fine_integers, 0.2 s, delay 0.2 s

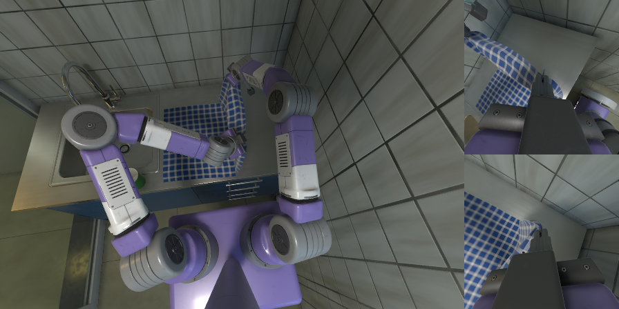R 729 -121 263, 62 7 -78, 52 -78 35, 2. L 396 -102 274, 50 -46 -73, -86 -35 -37, 3. Camera 29 -9 974, 40 -6 -91, -15 -99 0
72930,-12091,26268,26483,9702,9626,229,39644,-10195,27405,22656,-17558,11220,255

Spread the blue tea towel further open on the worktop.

72730,-18944,19033,26613,9317,8213,313,39374,-17190,19592,21912,-17015,10984,318
